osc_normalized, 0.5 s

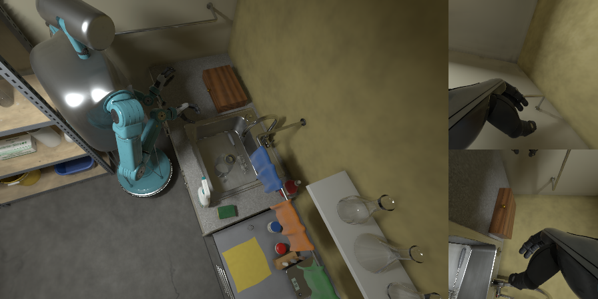R 348 -238 215, 51 -59 -63, 84 50 21, 45, tips 15 16 125, 21 77 125, 4 77 126. L 428 97 191, 97 21 -11, -11 -2 -99, 34, tips 15 -22 124, 21 -71 126, 4 -71 126. Base. Camera -66 -747 1278, 36 22 -91, 76 -63 15

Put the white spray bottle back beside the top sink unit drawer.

[0.000, 0.000, 0.000, 0.000, 0.000, 0.000, 0.06, 0.000, 0.000, 0.000, 0.000, 0.000, 0.000, 0.000, 0.000, 0.000, 0.000, 0.000, 0.000, 0.000, 0.000, 0.000, 0.30, 0.000, 0.000, 0.000, 0.000, 0.000, 0.000, 0.000, 0.000, 0.000, -0.049, -0.099, -0.494]
